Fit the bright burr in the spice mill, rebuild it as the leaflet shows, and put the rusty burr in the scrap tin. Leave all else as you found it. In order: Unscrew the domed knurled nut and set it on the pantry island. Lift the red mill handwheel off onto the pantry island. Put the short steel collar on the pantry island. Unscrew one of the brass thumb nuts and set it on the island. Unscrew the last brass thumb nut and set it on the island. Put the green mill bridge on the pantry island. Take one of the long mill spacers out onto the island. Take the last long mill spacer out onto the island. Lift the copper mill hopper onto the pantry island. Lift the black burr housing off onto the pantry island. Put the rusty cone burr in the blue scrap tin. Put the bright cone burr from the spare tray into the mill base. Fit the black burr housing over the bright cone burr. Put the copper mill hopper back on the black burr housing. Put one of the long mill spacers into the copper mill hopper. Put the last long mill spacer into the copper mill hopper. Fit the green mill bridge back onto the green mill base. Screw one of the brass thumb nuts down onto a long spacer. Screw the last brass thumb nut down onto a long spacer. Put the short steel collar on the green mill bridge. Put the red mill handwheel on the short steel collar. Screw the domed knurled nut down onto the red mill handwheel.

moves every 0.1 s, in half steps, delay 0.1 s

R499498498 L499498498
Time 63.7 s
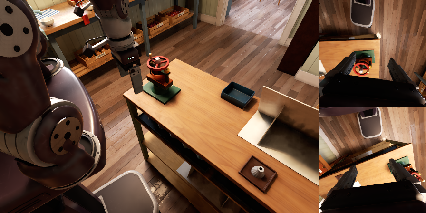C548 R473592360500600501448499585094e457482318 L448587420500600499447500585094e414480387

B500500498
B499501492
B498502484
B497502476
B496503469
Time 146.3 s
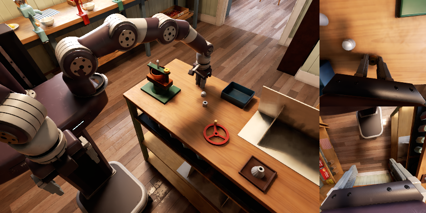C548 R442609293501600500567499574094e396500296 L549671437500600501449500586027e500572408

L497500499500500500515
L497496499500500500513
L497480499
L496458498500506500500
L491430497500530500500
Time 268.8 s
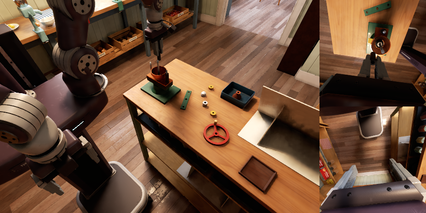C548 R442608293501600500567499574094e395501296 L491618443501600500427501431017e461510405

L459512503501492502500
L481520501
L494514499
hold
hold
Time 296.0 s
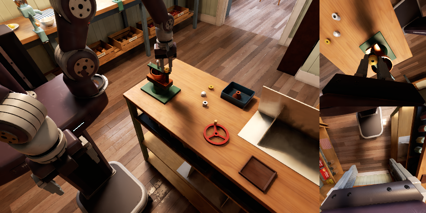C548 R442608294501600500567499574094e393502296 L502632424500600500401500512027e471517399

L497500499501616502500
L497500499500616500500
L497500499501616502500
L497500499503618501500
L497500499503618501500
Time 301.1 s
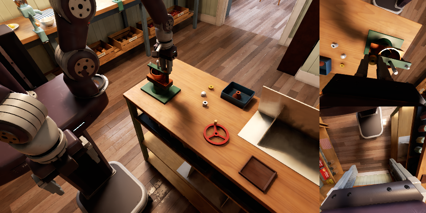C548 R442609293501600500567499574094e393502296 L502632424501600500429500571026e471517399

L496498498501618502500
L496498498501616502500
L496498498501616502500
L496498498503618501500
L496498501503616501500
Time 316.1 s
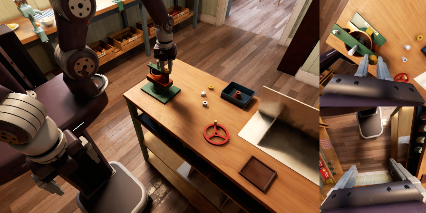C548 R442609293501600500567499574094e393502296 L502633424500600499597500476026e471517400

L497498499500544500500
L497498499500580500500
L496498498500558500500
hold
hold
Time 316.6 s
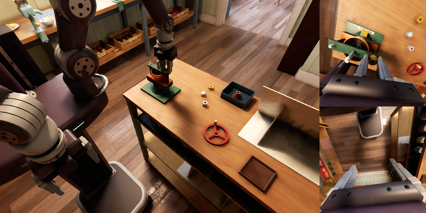C548 R442609293501600500567499574094e393502296 L502633424500600499582500443027e471517400

hold
L497496499500502500514
hold
L497496499502502499500
hold
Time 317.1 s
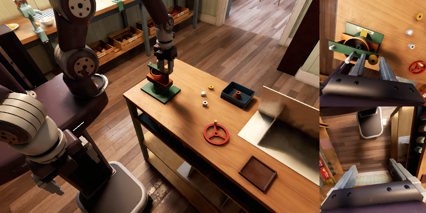C548 R442608293501600500567499574094e393502296 L502632424500600499581500441041e471517400

L499488498
L500474500
L511466502500484500500
L529464507500454500500
L556476515500426500500
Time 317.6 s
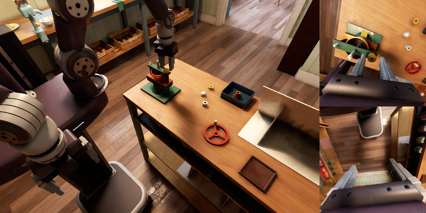C548 R442608293501600500567499574094e393502296 L504627425500600500586500449041e470515398

L585498522498402501500
L599520525500388500500
L600534527502386499500
L596544525501386497500
L589554522501384497500
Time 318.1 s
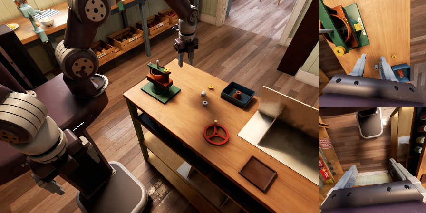C548 R442609294501600500567499574094e393502296 L528631432499600500591501543041e483525402

L578568520501386497500
L566584519501386497500
L551594514502386496500
L534600508502384496500
L519588504502394496500
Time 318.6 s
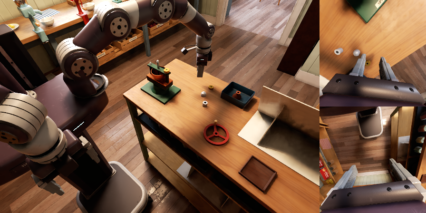C548 R442609293501600500567499574094e393502296 L547652436499600499503501600041e497552407

L507562503501414497500
L498534501501442497500
L497514499501474497500
L497502499
hold
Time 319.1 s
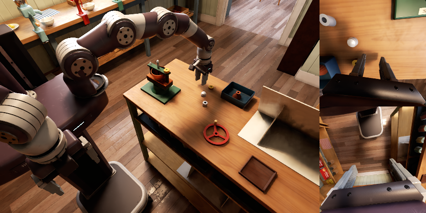C548 R442609293501600500567499574094e393502296 L549665437500600499448500586041e500567408

hold
B504502499
B514508499
B524514500
B527516501
L509504496501500502500 B521512500
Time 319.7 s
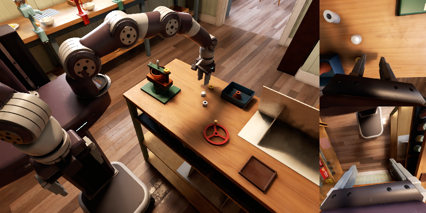C548 R447608292501600500567499574094e400502295 L554664436501600499449501586041e506567407

B510505500
hold
hold
hold
hold
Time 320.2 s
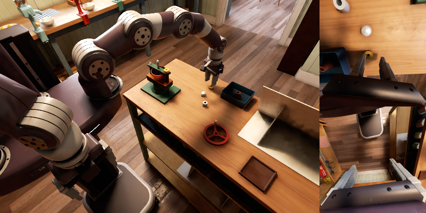C548 R453608291501600500567499574094e405502294 L561664434500600500449500586041e512566406

hold
hold
hold
hold
hold
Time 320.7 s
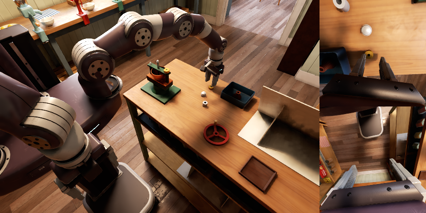C548 R455609290501600500567500574094e406502294 L562665434500600500449500586041e512567406

L500488493
L504482485
L502494482
L502510484
L499510491
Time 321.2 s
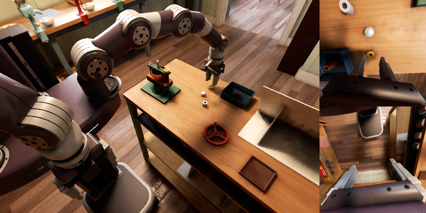C548 R454609291501600500567499574094e406502294 L562663432500600500449500586041e513565404

L498502497
hold
hold
L499512498
L502526499502500499500
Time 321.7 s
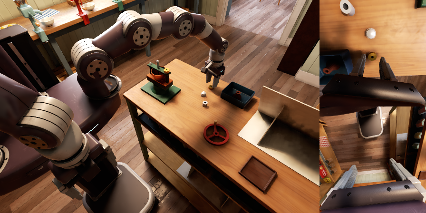C548 R454609291501600500567499574094e406502294 L562665431500600500449500586041e513566404

L502528499
L499520498
L497512499
hold
hold
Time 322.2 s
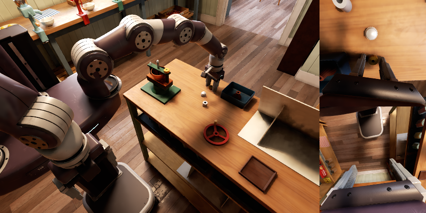C548 R454609291501600500567499574094e406502294 L563671430500600500449500586041e514572404

L497496499500500500460
L497498499
hold
hold
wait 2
L497482499
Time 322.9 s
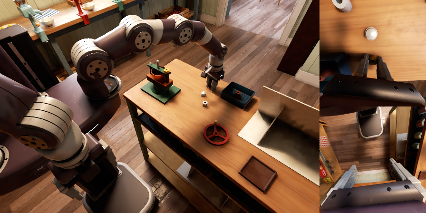C548 R454609290501600500567499574094e406502294 L563671431500600500449500586027e514572404

L496460501
L486434500
L469416501500496500500
L448410506500476500500
L427416510498450501500
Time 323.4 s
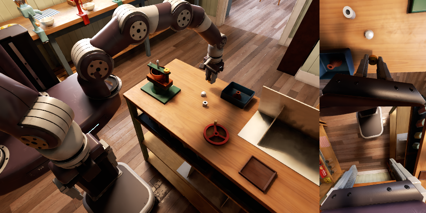C548 R454609290501600500567500574094e406502294 L559656431501600501446500584027e511558404

L415424514497420502500
L411430514496398501500
L408436514497388499500
L407438512498386501500
L405440513498384501500
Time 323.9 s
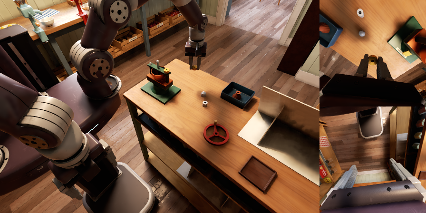C548 R454609291501600500567500574094e406502294 L536637435502600500401502513027e497533405

L402442513498384501500
L401444514498386501500
L399448515498384501500
L399452515498384501500
L396458514498384501500
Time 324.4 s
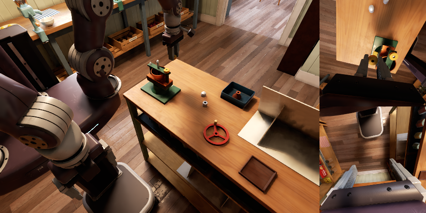C548 R454608291501600500567500574094e406502294 L509622439501600501443501418027e478516402

L395472515498386501500
L399488515498386501500
L418514511498384501500
L441538509498388501500
L467544505501410502500
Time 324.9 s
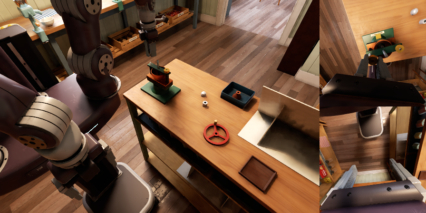C548 R454608291501600500567499574094e406502294 L483622443501600500555499417027e463511403

L486538500501434502500
L494520499500464500500
hold
L498498497
hold
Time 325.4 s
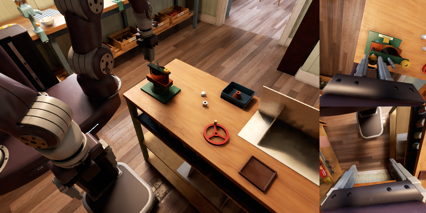C548 R454608291501600500567499574094e406502294 L481627443501600500578499437027e464514406

hold
hold
L502498499
L503498498
hold
L499498498
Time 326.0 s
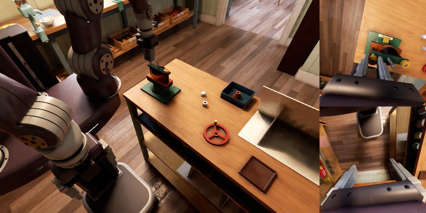C548 R454608291501600500567499574094e406502294 L482627443501600500578500437027e464514406

hold
hold
L501502497
L501506497
L501508497501500502500
L499510498
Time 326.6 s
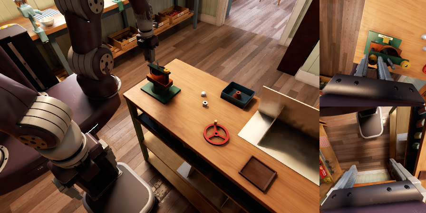C548 R454608291501600500567499574094e406502294 L482629443500600500578500437027e464514407

L499514498
L499516498
hold
hold
L499504496
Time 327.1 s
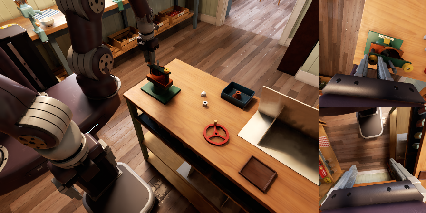C548 R454608291501600500567499574094e406502294 L482631443500600500578500437027e465516408

hold
L499504496500508500500
L498504497498550501500
L498504497498594501500
L498504497501614502500
L499504496501618502500
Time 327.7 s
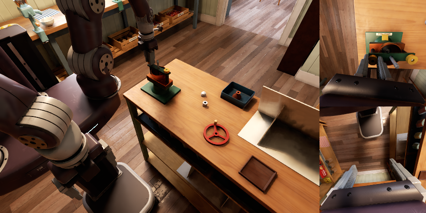C548 R454609291501600500567499574094e406502294 L482631443500600500550500413027e465516408

L499504496499616503500
L499504496499616503500
L499504496501618502500
L499504496501618502500
L499504496499616503500
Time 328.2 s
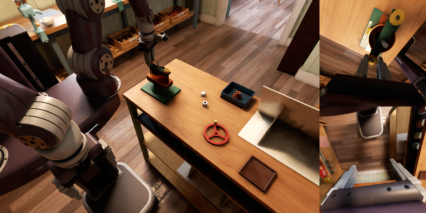C548 R454608291501600500567499574094e406502294 L482631443500600501444501417027e465516408

L499504496499618503500
L499504496498618501500
L499504496498618501500
L499504496501618502500
L499504496501618502500
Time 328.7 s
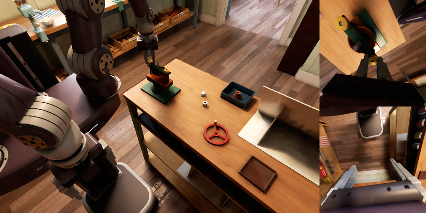C548 R454608291501600500567499574094e406502294 L482631443501600501401500513026e465516408

L499504496499618503500
L499504496499618503500
L499504496501616502500
L499504496501618502500
L499504496502620503500
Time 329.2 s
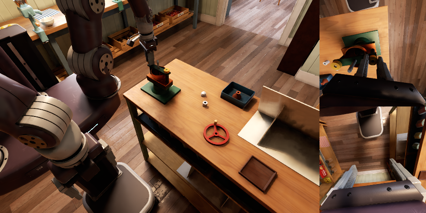C548 R454608291501600500567499574094e406502294 L482631443501600500468500595026e465516408

L499504496502618503500
L499504496501616502500
L499504496501616502500
L499504496501618502500
L499504496501618502500
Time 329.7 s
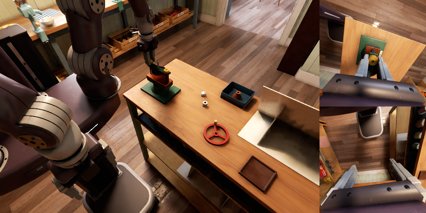C548 R454608291501600500567499574094e406502294 L482632443500600500571500571026e465516409

L499504496500618500500
L499504496498610501500
L499504496498568501500
L499504496500524500500
hold
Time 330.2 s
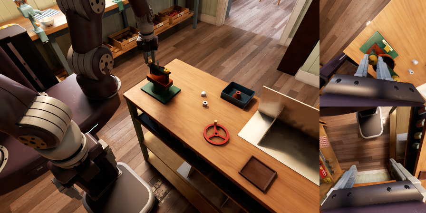C548 R454608291501600500567499574094e406502294 L482632443500600500599500483026e465516409

hold
L499502496500450500515
L499500498499400498512
L499498498499384498500
L498496497500384500500
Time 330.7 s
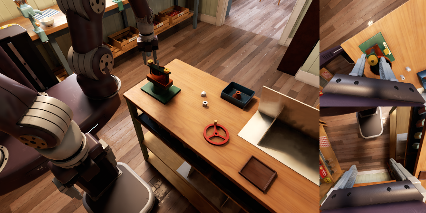C548 R454608291501600500567499574094e406502294 L482632443500600500598500518038e465516409

L498498497500384500500
L499498498499384498500
L500498500501384497500
L500498500500382500500
L499498498500382500500
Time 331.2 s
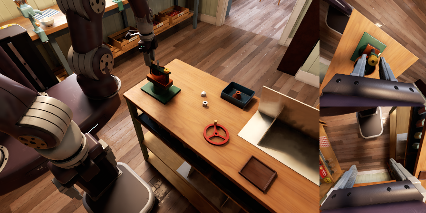C548 R454608291501600500567499574094e406502294 L482632443501600500527500596038e465516409

L499498498499384498500
L499498496499384498500
L499498498500382500500
L499498498502382499500
L499498498501384497500
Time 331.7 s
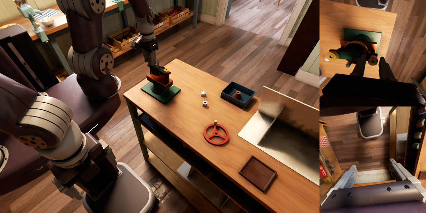C548 R454608291501600500567499574094e406502294 L482632443500600500425500566038e465516409

L499498498499384498500
L499498498499384498500
L499500498500384500500
L499500498500384500500
L501498497501382497500
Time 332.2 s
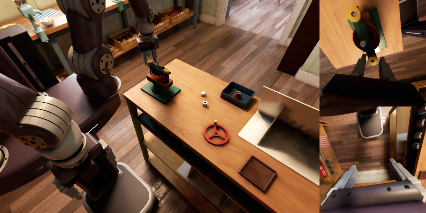C548 R454608291501600500567499574094e406502294 L482632443499600500408500461038e466516409

L499498496501400497462
L498498497500482500500
L499498498501570502500
L499498498501610502500
L499498498501618502500
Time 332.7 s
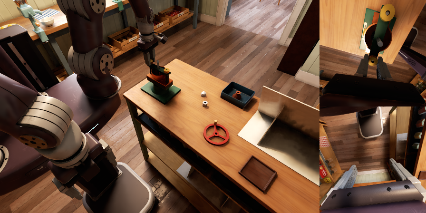C548 R454608291501600500567499574094e406502294 L482632443500600501429500429026e465516408

L499498498500618500500
L499498498499618503500
L499498498501618502500
L499498498501618502500
L499498498501616502500
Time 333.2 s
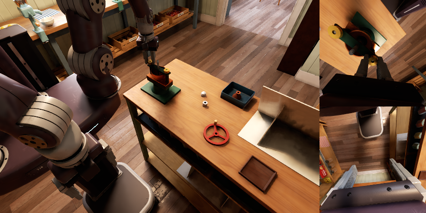C548 R454608291501600500567499574094e406502294 L482632443501600500406501534026e465516409

L499498498501616502500
L499498498501616502500
L499498498502616503500
L501498497504618502500
L501498497503618501500
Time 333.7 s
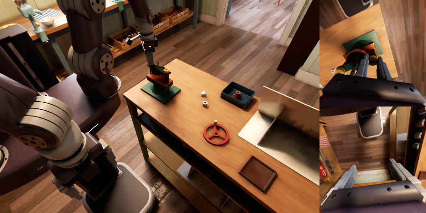C548 R454608291501600500567499574094e406502294 L482632443500600500489500599026e465516409

L501498497500616500500
L501498497500616500500
L501498497503618501500
L501498497501618502500
L499498496500616500500
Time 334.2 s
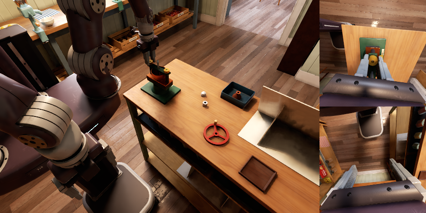C548 R454608291501600500567499574094e406502294 L482632444500600500585500553026e465516409

L499498496500608500500
L499498496500566500500
L499498496500522500500
hold
hold
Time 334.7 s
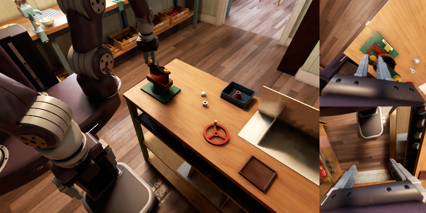C548 R454608291501600500567499574094e406502294 L482632444500600500598500481026e465516409

L498498497500450500514
L498498497500400500512
L499498498500384500500
L502498499499382498500
L500498500499382498500
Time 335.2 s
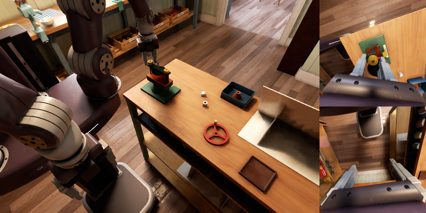C548 R454608291501600500567499574094e406502294 L482632443500600500592500539038e465516409

L499498498500384500500
L499498498500384500500
L499498498502382499500
L499498498502382499500
L499498498499384498500
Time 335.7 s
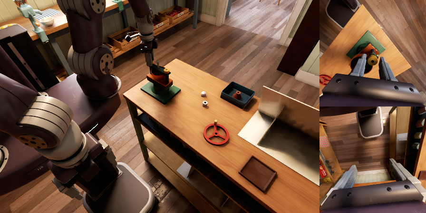C548 R454608291501600500567499574094e406502294 L482632444500600501504499600038e465516409

L499498498499384498500
L499498498499382498500
L499498498499384498500
L499498498500384500500
L499498498502384499500
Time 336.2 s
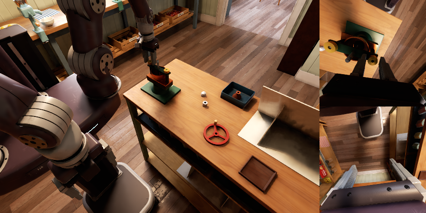C548 R454608291501600500567499574094e406502294 L482632444500600500412500547038e465516409

L501498497501384497500
L499498496499384498500
L498498497499382498500
L499498498502384499500
L499498498500400500462
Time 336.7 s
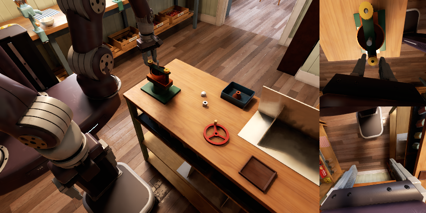C548 R454608291501600500567499574094e406502294 L482632443500600500419500441038e465516409

L499498498500482500500
L499500498500572500500
L499500498500610500500
L499500498501616502500
L499500498501618502500
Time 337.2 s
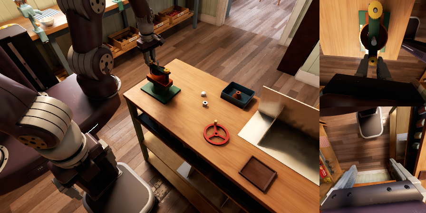C548 R454608291501600500567499574094e406502294 L482632443500600500415500447026e465516409

L499500498500618500500
L499500498501618502500
L499500498501618502500
L499500498501616502500
L499500498501616502500
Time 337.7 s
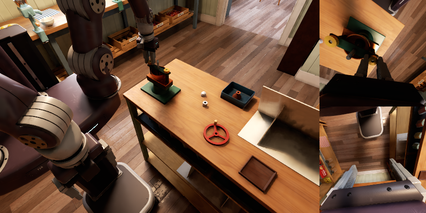C548 R454608291501600500567499574094e406502294 L482632443501600501416500554026e465516409

L499500498501618502500
L499500498502616503500
L499500498502616503500
L499500498501618502500
L499500498501616502500
